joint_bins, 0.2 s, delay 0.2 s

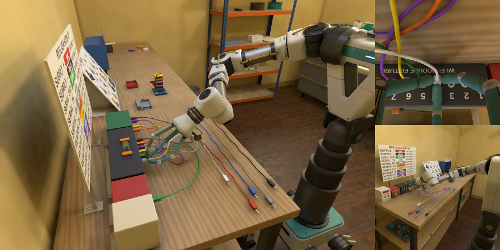R joints 69 39 -89 106 16 -68 23, 758 -118 54, 78 0 -62, 32 86 40, 8, tips 0 -13 199, 12 6 199, -4 1 197. Torso joints 317. Base. Camera 836 505 567, -28 -80 -53, -94 33 0

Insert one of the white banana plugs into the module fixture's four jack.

127 129 128 129 125 128 129 12 128 128 128 128 128 128 126 130 129 128 128 128 128
